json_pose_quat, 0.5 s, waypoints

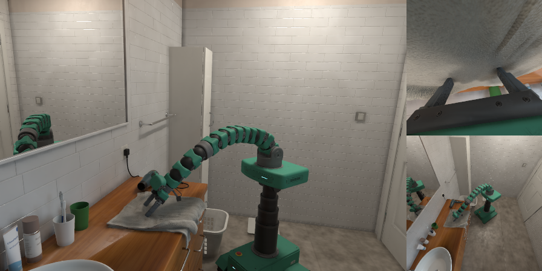R 909 52 202, 63 -20 -75, 31 95 1, 100. Camera 1345 1153 799, -55 -81 -20, -83 55 3
{"arm": {"position": [0.909, 0.052, 0.202], "rotation": [0.350, 0.148, 0.924, -0.053], "gripper": 0.100}}

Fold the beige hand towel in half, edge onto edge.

{"arm": {"position": [0.923, 0.047, 0.200], "rotation": [0.354, 0.148, 0.922, -0.053]}}
